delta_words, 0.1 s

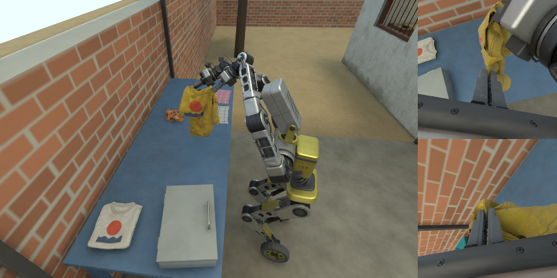R -97 540 1070, -86 48 -16, 28 73 63, 5. L 25 514 995, -64 76 12, 48 28 83, 2. Base. Camera 1013, -1 65 76, 100 1 0

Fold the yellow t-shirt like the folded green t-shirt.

R right 0 tipaway 0 close 5 L away 1 tipaway 0 open 1 B500500537
